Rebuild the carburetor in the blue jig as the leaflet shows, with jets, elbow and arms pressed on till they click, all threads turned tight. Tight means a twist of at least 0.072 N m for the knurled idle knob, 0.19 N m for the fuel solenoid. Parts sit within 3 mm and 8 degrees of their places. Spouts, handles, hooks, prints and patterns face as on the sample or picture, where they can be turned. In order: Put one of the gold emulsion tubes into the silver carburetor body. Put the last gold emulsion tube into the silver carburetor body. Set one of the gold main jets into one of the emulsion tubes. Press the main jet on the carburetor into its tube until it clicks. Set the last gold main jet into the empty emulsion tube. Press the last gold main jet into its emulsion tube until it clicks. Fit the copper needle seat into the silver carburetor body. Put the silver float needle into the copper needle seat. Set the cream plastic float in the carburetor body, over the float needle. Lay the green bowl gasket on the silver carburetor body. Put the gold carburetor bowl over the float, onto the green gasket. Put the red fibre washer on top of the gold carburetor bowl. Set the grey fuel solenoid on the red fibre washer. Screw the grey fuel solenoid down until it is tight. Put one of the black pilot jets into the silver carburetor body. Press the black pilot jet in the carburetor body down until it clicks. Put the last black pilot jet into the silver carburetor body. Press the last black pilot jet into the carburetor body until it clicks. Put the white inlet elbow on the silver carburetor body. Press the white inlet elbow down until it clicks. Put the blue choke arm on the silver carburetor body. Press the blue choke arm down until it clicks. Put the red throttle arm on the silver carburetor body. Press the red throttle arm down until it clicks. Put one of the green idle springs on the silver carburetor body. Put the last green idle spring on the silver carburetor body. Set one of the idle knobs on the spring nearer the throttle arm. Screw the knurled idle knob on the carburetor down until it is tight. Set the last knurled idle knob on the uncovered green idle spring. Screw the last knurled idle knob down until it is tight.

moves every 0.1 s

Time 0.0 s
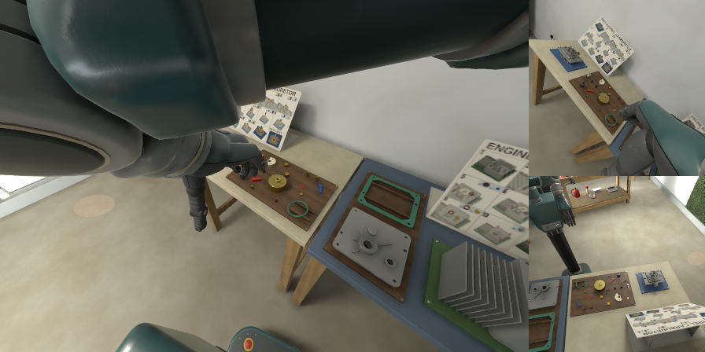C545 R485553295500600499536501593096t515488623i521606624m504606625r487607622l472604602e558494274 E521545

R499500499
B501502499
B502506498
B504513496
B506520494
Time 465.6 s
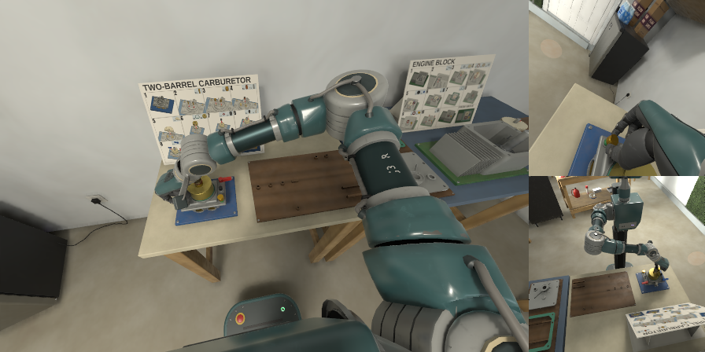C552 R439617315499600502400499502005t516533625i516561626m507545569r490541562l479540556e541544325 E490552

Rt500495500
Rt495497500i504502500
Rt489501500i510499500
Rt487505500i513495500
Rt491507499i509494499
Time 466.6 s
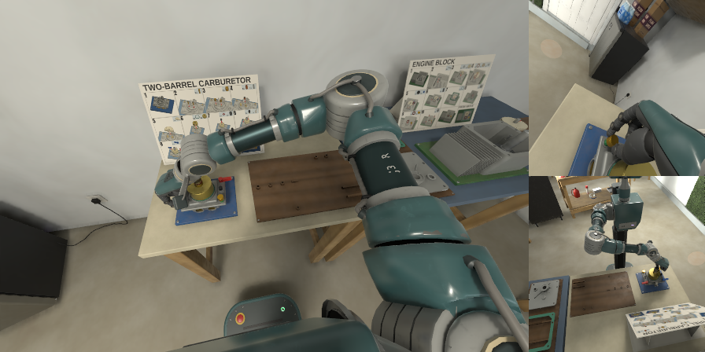C552 R439616315499600502400499502000t506537625i525556626m507545569r490541562l479540556e541543325 E490552

Rt508506499i496494497
Rt508506498i495494497
Rt509507498
Rt509508497i495493497
Rt509509497i496492497
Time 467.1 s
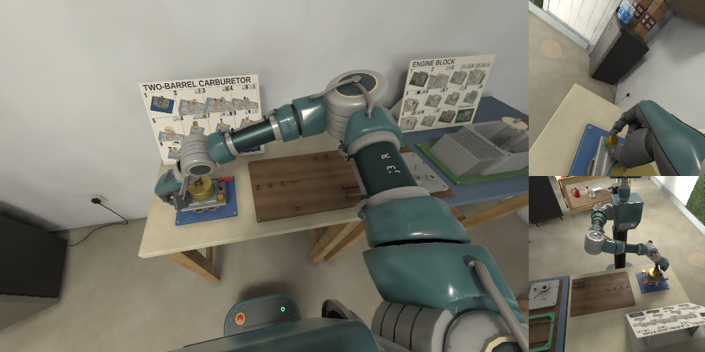C552 R439617315499600502400499502003t512534625i519560626m507545569r490541562l479540556e541544325 E490552

Ri497491497
Rt506510497
Rt503499500i499501500
Rt502496500i499504500
Rt501495500i499504500
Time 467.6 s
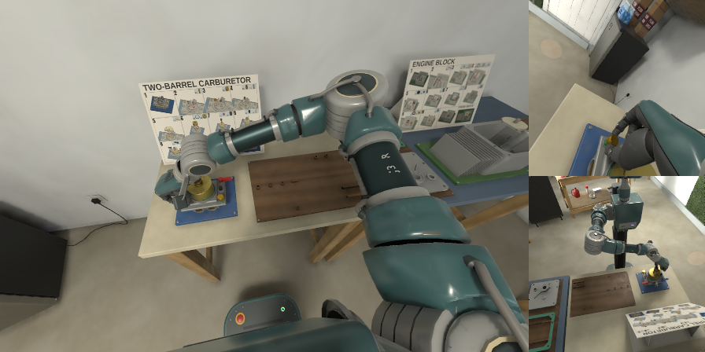C552 R439617315499600502400499502008t517531625i515563626m507545569r490541562l479540556e541543325 E490552

Rt497497499i502503499
Rt491500500i507500500
Rt487504500i512497500
Rt488506500i511494500
Rt494507499i505493499
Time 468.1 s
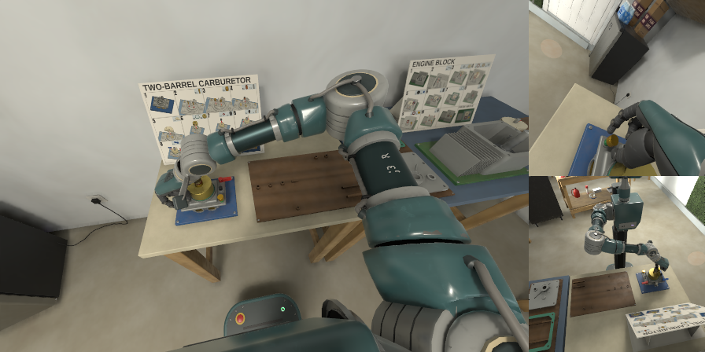C552 R439617315499600502400499502005t503533625i528560626m507545569r490541562l479540556e541543325 E490552

Rt502509499i498492498
Rt508510499i495490498
Rt509507500
Ri496493498
Rt508505499
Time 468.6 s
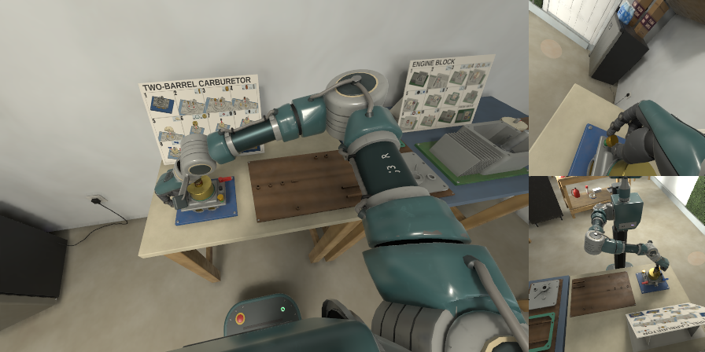C552 R439616315499600502400499502000t506537625i525556626m507545569r490541562l479540556e541543325 E490552

Rt509506498i496494497
Rt509506498i495493497
Rt510507498i495493497
Rt509508497i495492497
Rt509509497i496491497
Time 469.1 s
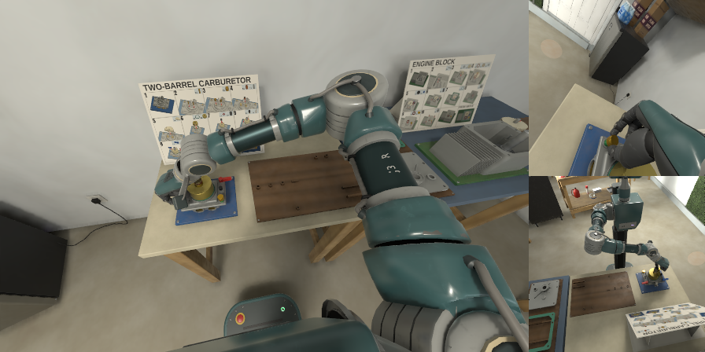C552 R439617315499600502400499502004t512533625i518560626m507545569r490541562l479540556e541543325 E490552

Rt508510497
Rt504500500i498500500
Rt503498500i500502500
Rt502496499i500504499
Rt500497499i501503499
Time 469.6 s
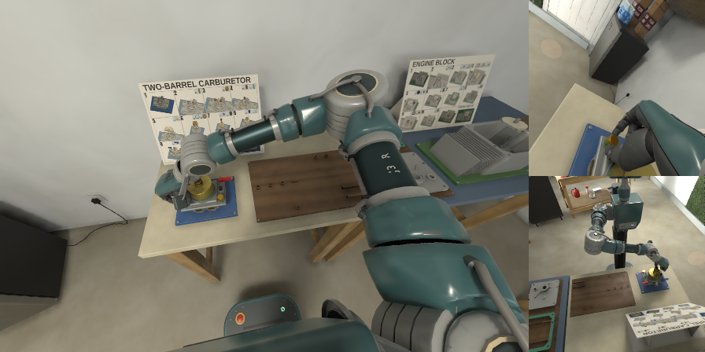C552 R439617315499600502400499502009t517530624i515563626m507545569r490541562l479540556e541543325 E490552

Rt493498500i505501500
Rt488502500i510498500
Rt487505500i512495500
Rt492507500i508494500
Rt499508500i501492499
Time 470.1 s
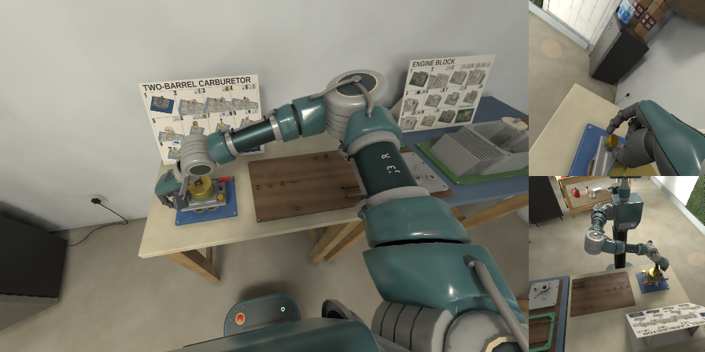C552 R439617315499600502400499502003t502534625i529559626m507545569r490541562l479540556e541543325 E490552

Rt506510499i496490498
Rt508510499i494490497
Rt509506499i496493498
Ri496493498
Rt509506498i496493497
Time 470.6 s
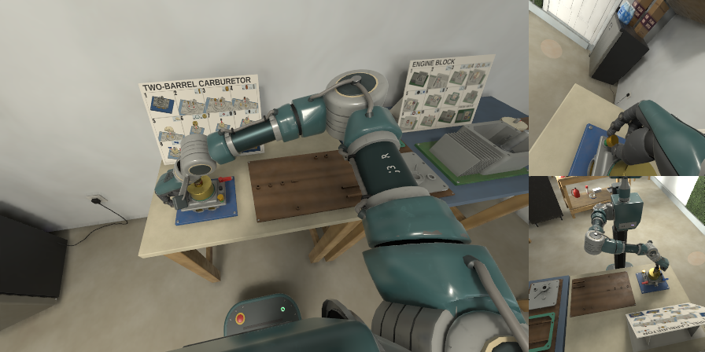C552 R439616315499600502400499502000t506536625i525557626m507545569r490541562l479540556e541543325 E490552

Rt509506498i495493497
Rt509507498
Rt510508497i496492496
Ri496491496
Rt509509497
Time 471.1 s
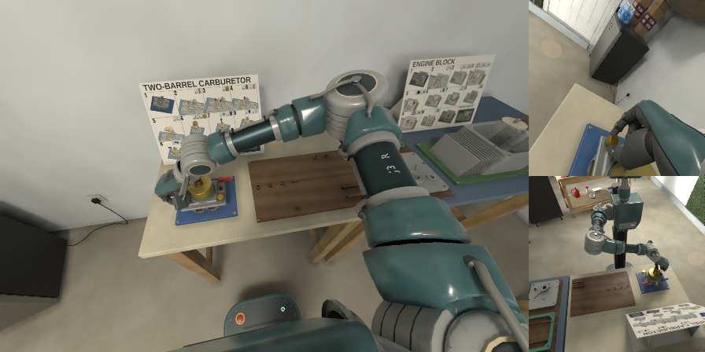C552 R439617315499600502400499502004t512533624i518560626m507545569r490541562l479540556e541544325 E490552

Ri498490497
R500500499t505508498i500492498
Rt504501499i499499499
Rt504496500i499504500
Rt503495500
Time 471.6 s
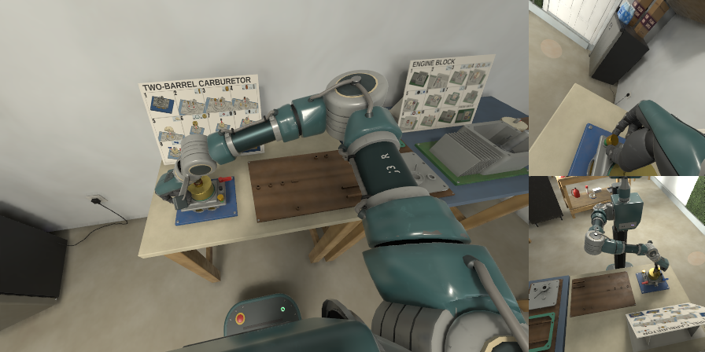C552 R439617315499600502400499502008t516531624i515563626m507545569r490541562l479540556e541544325 E490552

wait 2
Rt499499500i500501500
Rt500501500i500499500
Rt499500500i500501500m500499501r500500501l500500501
Rm499499504r500499503l500500502
Rm499499504
Rt500504500i501494500r500500503l500499503
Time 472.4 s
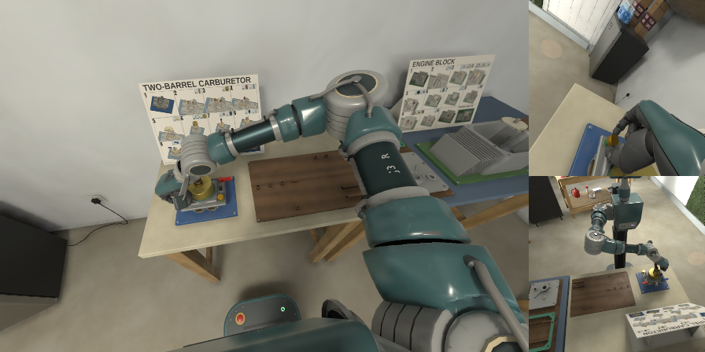C552 R439617315499600502400499502011t515528624i515565626m506544573r490540565l479540558e541544325 E490552

R498500498499500499500t500505500
R497499498498500499500i501493500m500500501
Rt499501500i500496499
Rt501513496i502486495m500500499r500500498l501500498
Rt503525490i504476489m500500497r500500497
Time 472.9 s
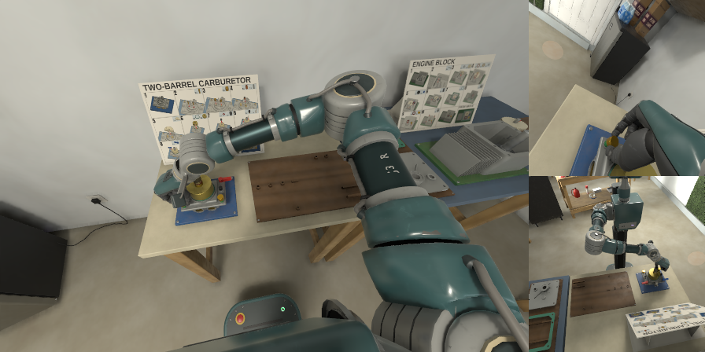C552 R438617314500600500400500502006t515531625i516559626m506544574r490541566l479539559e541544325 E490552

R500500499500502499500t504532486i506470485l501500497
R500500499500508499500t503529487i504472486m500500497r500500497l501500497
R499499500500514500500t502522492i503478491m500500497r500500497
R499499500500517500500t503525490i503476489m500500497r500500497l500500498
R500499500500518500500t505528488i505473487m500500497r500500497l500500498e497500500
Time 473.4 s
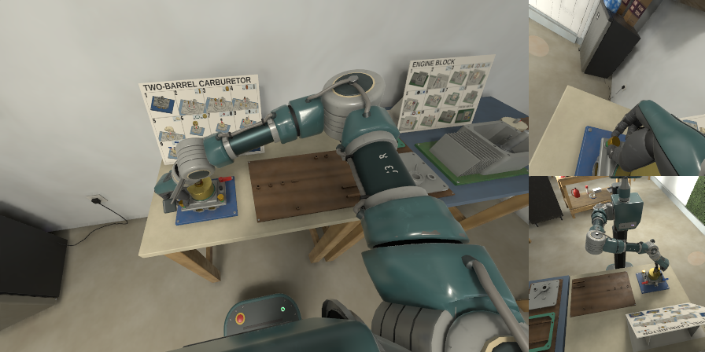C552 R438617314500600500402500519003t513533624i516558625m506544569r490540561l479539555e540544326 E490552

R500499501501517500500t506530487i505472486m500500497l500500498
R500499500501517500500t506525490i502476489m500500497r500500497l500501498
R500499500500518500500t507524491i502478491m500500497l500501498
R500499501500516500500t509527489i502476488m500500497r499501498
R500499500t510530487i502473486m500501498l500501499
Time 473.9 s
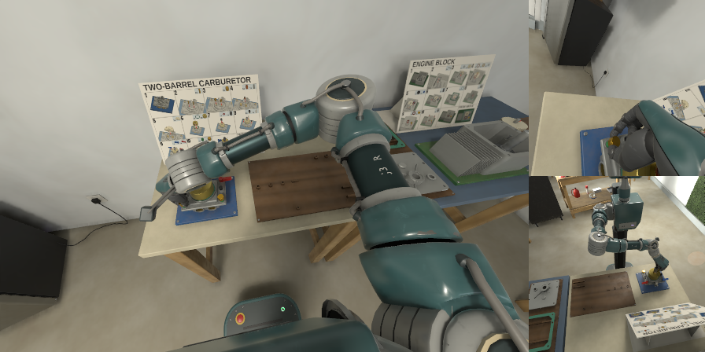C552 R438617314500600500412500548002t513533624i518557625m506544564r490540558l479540552e537546326 E490552

R500499501501503500500m500501498l500501499
R501499501t509531486r500501499
Ri504474487l500501499
Rr500501499
hold
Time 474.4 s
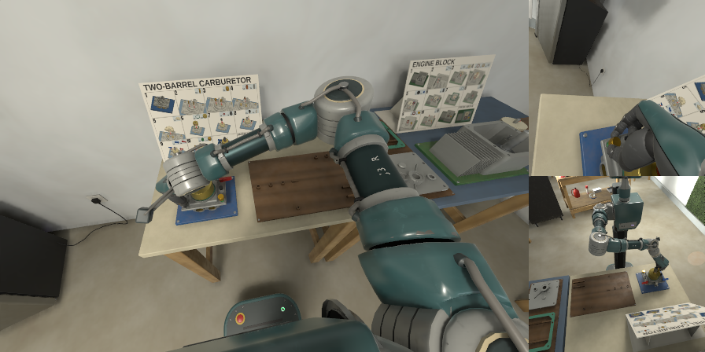C552 R438617314499600500414499550003t514533624i517556625m506545562r490542556l478542551e537546326 E490552

R501499501500501499500
R502499501500503499500e499496500
R502499501500505499500e498497500
hold
R502499502501502500500
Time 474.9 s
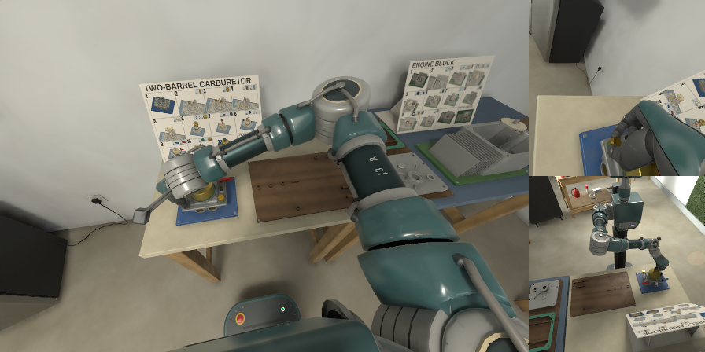C552 R438617314500600500416500554002t514533624i516557625m506545562r490542556l478542551e536546326 E490552

hold
Rt509530486i505474487r500501500
hold
hold
Rt496518492i505473486
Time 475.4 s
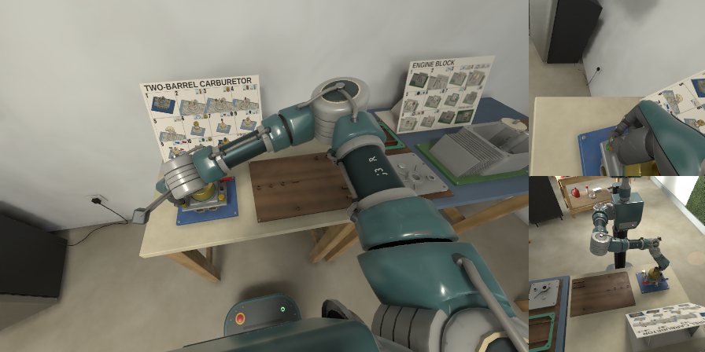C552 R438617315499600500416499555000t525551617i517553624m506545562r490543556l478542551e536546326 E490552

R505498499t494509496i505476487m500500501
R503499497t492499501i502487494m500500502r500499502l501499502
R502499496t491484505i500504500m500499507r500499504l501499503
Rt490476506i498514501r500498508l500499505
Rt491477506l500499504
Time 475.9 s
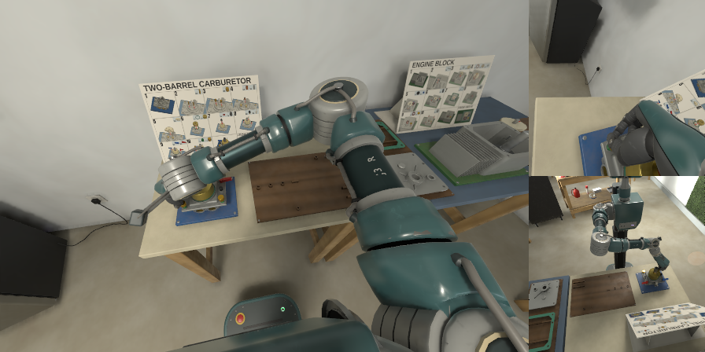C552 R437617314499600500417499555000t522543620i516558624m506544568r490541561l479541554e535546325 E490552

Rt491479504m500500502
Rt495490501m500500502r500500502l500500502
R500501500t499498500m500500502r500500502l500500502
R500500500t501502500m500500502
R501499500m500500502
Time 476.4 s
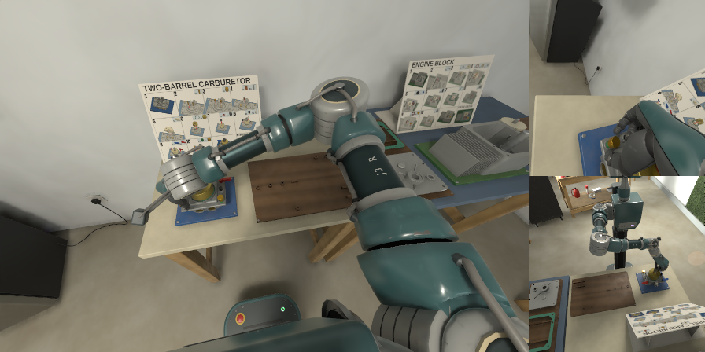C552 R438617314500600500416500555016t514525624i515567625m506544571r490540566l478540558e535546325 E490552

R501499501500498500500m500500502l500499501
R500500500500492500500m500500502
R500500500500487499500
R500499499500485499500l501500501
R499499498500485500500e504492499
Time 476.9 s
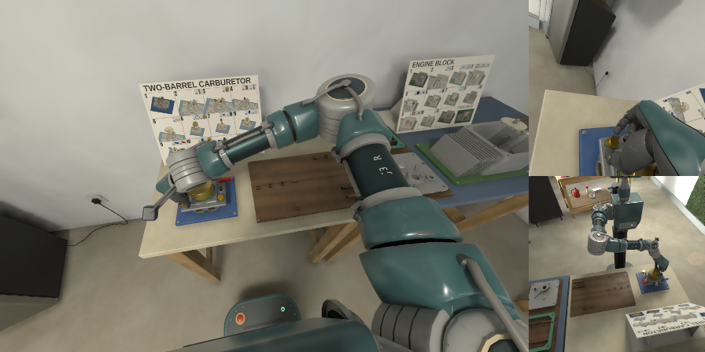C552 R438617315501600500409500541014t515526624i515567625m506544574r490540566l478539559e538545325 E490552

R499500499500485500500
R500500499500484500500
R500500499500484500500
R499500499500487500500
R499500499500493500500
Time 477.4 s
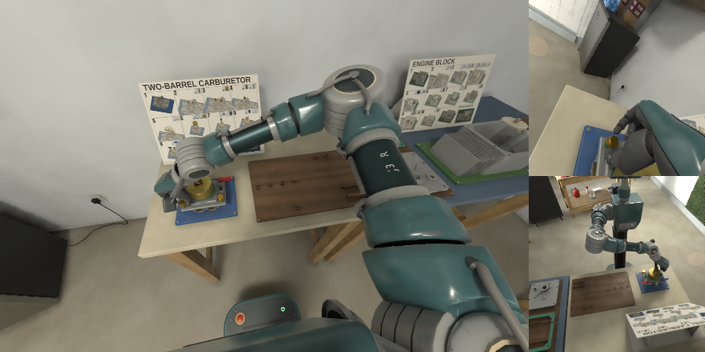C552 R438616315500600500401500514014t515526624i515567625m506544574r490540566l479539560e540541325 E490552

hold
hold
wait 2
Rt500504500i500497500
Rt500505500i500496500
Rt500505500i500496500
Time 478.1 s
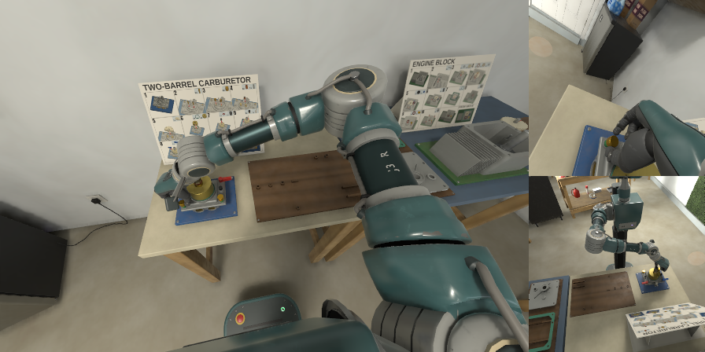C552 R438616315500600500401500513010t515529624i515565625m507544574r490540566l479539560e540542325 E490552

Rt500505500i501496500
Rt500499500i501496500
Rt500499500i500496500
Ri500496500
Rt501509498i501493498r500500499l500500499
Rt502520494i503484494m500500497r500500497l500500497
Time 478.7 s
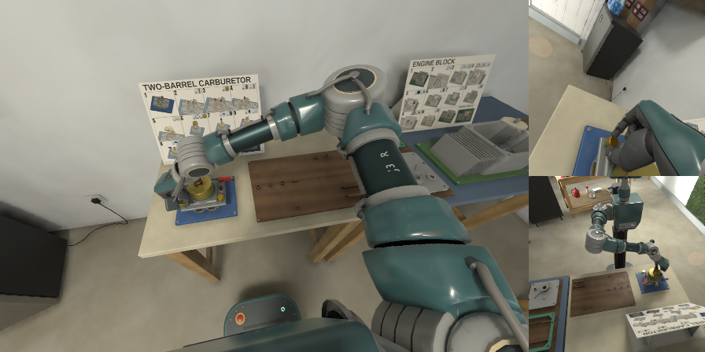C552 R438616315500600500401500513006t515531624i516559625m506544574r490540566l479539559e540542325 E490552

hold
Rt502519494i503484494m500500497r500500497l501500497
Ri502483493m500500497r500500497l501501498
Rm500500497r500500497l501501498
Rt503519494m500500497r500500497l500500498
R500500499500502500500
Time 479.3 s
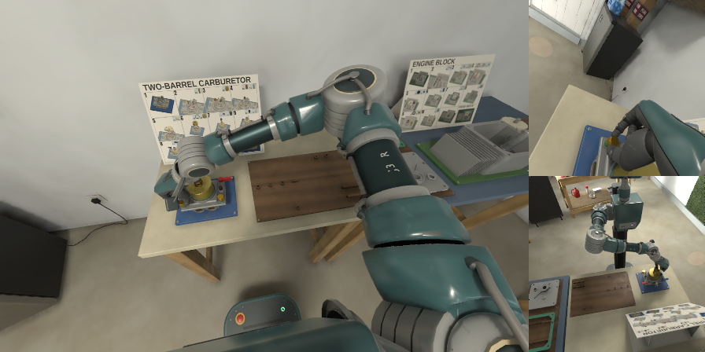C552 R438617315500600500401500512004t514532624i516559625m507544569r490540561l479540555e540542325 E490552

R500500499500507500500m500500497r500501497l500500498
R500500499500513500500t503521493i503482493m500500497l500501498
R499500499500516500500t504523491i504480491m500500497r500501498
R499500499500516500500t505526490i504477490m500500497r499501498l500501498e494502500
R500499499501516500500t506528488i504475488m500501498
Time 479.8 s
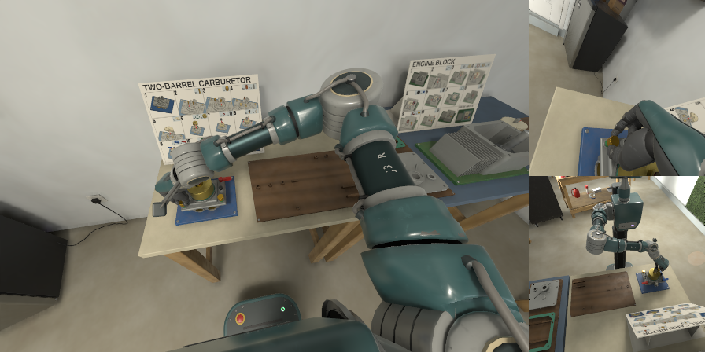C552 R438617315500600500406500534003t513533624i519558625m507544564r490541557l479541552e538543325 E490552

R499499499501514500500t507530487i503473486r499501499l500501499
R499499499500508500500t507525490i501476489r500502499
Rt507523491i502479490
Rt508527489i504477489
Rt508530487i505474488
Ri505474487
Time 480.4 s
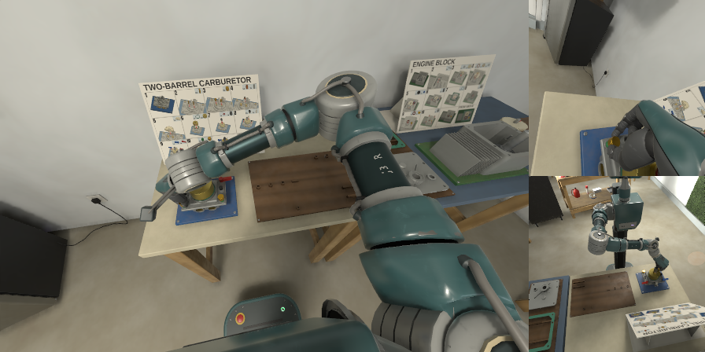C552 R438617314500600500411500546003t513533624i517558625m507545563r490543556l478542551e537544326 E490552

Rt508531486
R500500499
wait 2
Rt507529487
hold
Rt503517494i501485494
R501499501t499501500i500499500
R501499502t499499500i500501500
